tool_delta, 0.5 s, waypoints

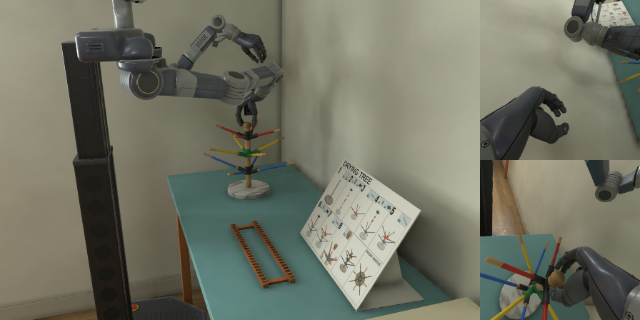R 19 415 1700, 0 100 0, -82 0 58, 37, tips 15 20 125, 24 73 126, 6 72 125, -10 40 66, -22 39 59. L 81 184 1935, 52 81 25, -66 20 72, 18, tips 15 -30 124, 24 -64 126, 6 -64 125, -10 -40 66, -21 -39 60. Base. Camera 718, -1 32 95, 100 3 0

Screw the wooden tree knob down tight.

R498500500500500500476t500507500i500493500m500494500r500500500l500500499 L500501500500500500501t500500500i500499500m500500500r500500500l500500500 B500500500
